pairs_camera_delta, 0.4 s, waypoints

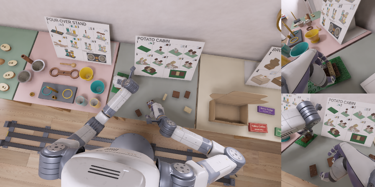R 45 103 990, -49 16 86, 16 -95 26, 39, tips 15 9 124, 15 84 125, 6 43 74, -10 40 66, -21 39 59. L -131 -100 1125, 10 -8 99, 96 25 -8, 27, tips 15 -18 124, 16 -75 125, 7 -45 63, -10 -42 56, -22 -42 51. Base. Camera 1904, 0 -27 -96

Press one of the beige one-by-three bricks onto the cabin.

R: position x=+0 y=+0 z=+0 thumb thumb_x=+0 thumb_y=+0 thumb_z=+0 index index_x=+0 index_y=+0 index_z=+1 middle middle_x=+0 middle_y=+0 middle_z=+0 ring ring_x=+0 ring_y=+0 ring_z=+0 little little_x=+0 little_y=+0 little_z=+0 | L: position x=+0 y=+2 z=+12 rotation rx=-0.2 ry=+0.0 rz=+0.0 grip=-16 thumb thumb_x=+2 thumb_y=-29 thumb_z=-8 index index_x=+3 index_y=+29 index_z=-8 middle middle_x=+0 middle_y=+1 middle_z=+1 ring ring_x=+0 ring_y=+0 ring_z=+0 little little_x=+1 little_y=+0 little_z=+1 | base forward=+0 left=+0 turn_left=+0.0
